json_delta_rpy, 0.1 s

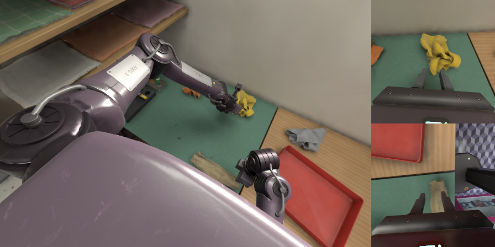R 347 -77 101, 0 -1 -100, -100 -1 0, 40. L 667 106 91, 66 -11 -74, -17 -99 0, 32. Base. Head 35 59. Camera 111 40 747, 41 29 -86, 57 -82 0

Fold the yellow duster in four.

{"left": {"position": {"x": -0.8, "y": -7.4, "z": -4.6}, "rotation": {"roll": 0.2, "pitch": 0.2, "yaw": 0.7}, "grip": 0.28}}
